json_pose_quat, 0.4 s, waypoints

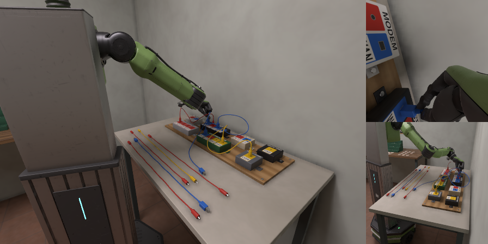R 329 -616 894, -53 -39 -75, 58 -82 1, 0, tips 14 44 123, 26 50 125, 6 44 67, -10 41 58. Base. Camera -649 -233 1258, 91 -20 -36, -22 -97 -2
{"arm": {"position": [0.329, -0.616, 0.894], "rotation": [0.113, 0.892, 0.282, -0.334], "gripper": 0.000, "thumb": [0.014, 0.044, 0.123], "index": [0.026, 0.050, 0.125], "middle": [0.006, 0.044, 0.067], "ring": [-0.010, 0.041, 0.058]}, "base": [0.000, 0.000, 0.000]}

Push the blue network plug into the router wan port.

{"arm": {"position": [0.331, -0.617, 0.892], "rotation": [0.116, 0.892, 0.284, -0.332], "thumb": [0.017, 0.058, 0.118], "index": [0.019, 0.035, 0.119], "middle": [0.006, 0.045, 0.063], "ring": [-0.010, 0.042, 0.056]}}
